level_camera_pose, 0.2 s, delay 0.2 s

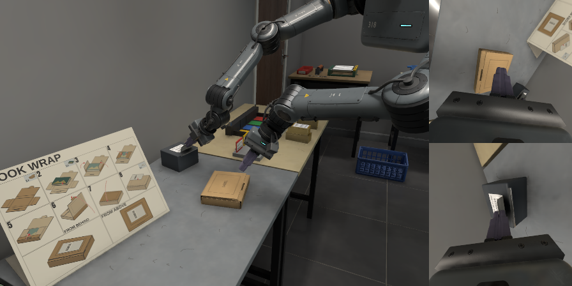R -115 478 1149, -57 67 48, 51 74 -43, 0. L 81 438 859, -53 84 9, -83 -54 14, 0. Base. Camera 1392, -1 38 92, 100 2 0
R471619537443567548551574457000 L520610465447584509417446514000 B500500500

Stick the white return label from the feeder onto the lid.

R465608542452578540560563450000
